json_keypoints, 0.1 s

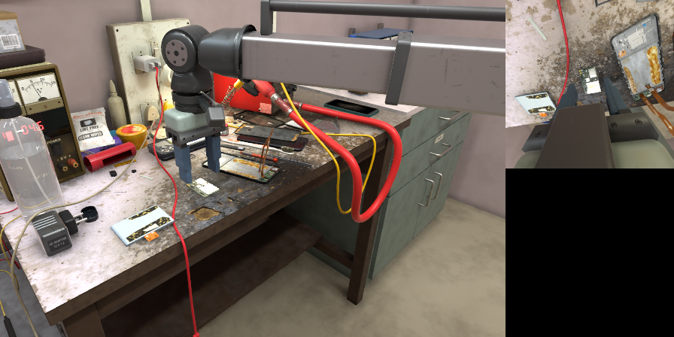R 341 822 38, 0 0 -100, 68 -73 0, 52. Camera -235 701 357, 88 3 -48, 3 -100 -1
{"arm": {"points": [341.1, 822.5, 157.9, 316.4, 848.9, 37.9, 365.8, 796.1, 37.9]}}

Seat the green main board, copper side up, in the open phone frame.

{"arm": {"points": [340.5, 821.7, 151.9, 315.3, 847.6, 31.8, 365.6, 795.7, 31.9]}}
